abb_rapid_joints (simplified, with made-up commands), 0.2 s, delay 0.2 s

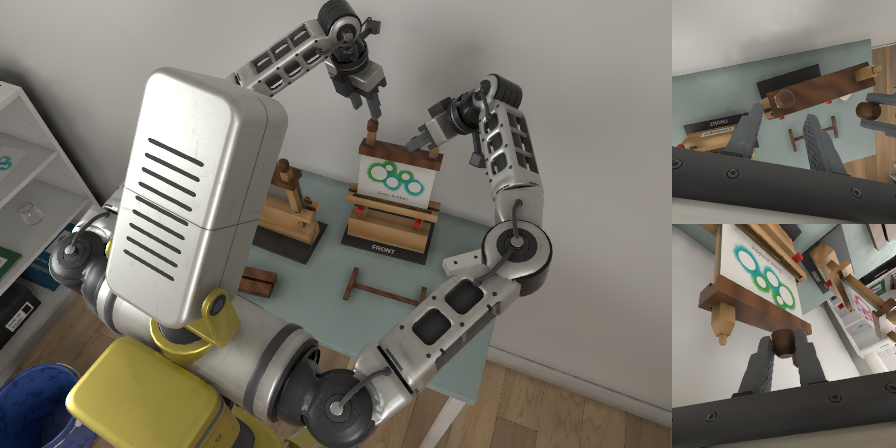R joints 108 27 -101 56 -46 76 138, 586 -102 339, 7 59 -81, -94 32 15, 23. L joints 100 2 -62 44 -105 100 24, 597 22 370, 23 -17 -96, -31 -95 9, 44. Torso joints 391. Base. Camera -99 -302 1006, 52 30 -80, 48 -87 -1
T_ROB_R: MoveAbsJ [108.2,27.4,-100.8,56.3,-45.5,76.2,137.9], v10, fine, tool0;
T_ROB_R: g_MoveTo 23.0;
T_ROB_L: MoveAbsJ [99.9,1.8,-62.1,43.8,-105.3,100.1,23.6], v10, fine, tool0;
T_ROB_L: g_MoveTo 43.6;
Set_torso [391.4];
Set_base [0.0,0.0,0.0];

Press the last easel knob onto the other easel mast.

T_ROB_R: MoveAbsJ [106.5,14.2,-102.6,27.3,-47.0,84.4,135.1], v600, fine, tool0;
T_ROB_R: g_MoveTo 0.4;
